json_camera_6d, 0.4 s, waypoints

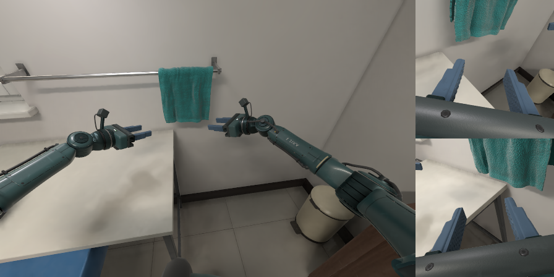R 31 -61 684, -81 -9 58, 54 -51 67, 54. L -254 -30 646, 59 -23 77, 79 37 -49, 54. Base. Camera 1337, 0 -80 -60
{"right": {"position": [0.031, -0.061, 0.684], "rotation": [-0.234, -0.855, -0.463, 0.539, -0.510, 0.670], "gripper": 0.054}, "left": {"position": [-0.254, -0.030, 0.646], "rotation": [0.171, -0.900, -0.402, 0.786, 0.370, -0.495], "gripper": 0.054}, "base": [0.000, 0.000, 0.000]}

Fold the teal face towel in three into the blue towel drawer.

{"right": {"position": [0.031, -0.061, 0.684], "rotation": [-0.233, -0.855, -0.463, 0.539, -0.510, 0.671], "gripper": 0.054}, "left": {"position": [-0.253, -0.030, 0.646], "rotation": [0.171, -0.900, -0.401, 0.786, 0.371, -0.495], "gripper": 0.054}, "base": [0.092, -0.009, 0.002]}
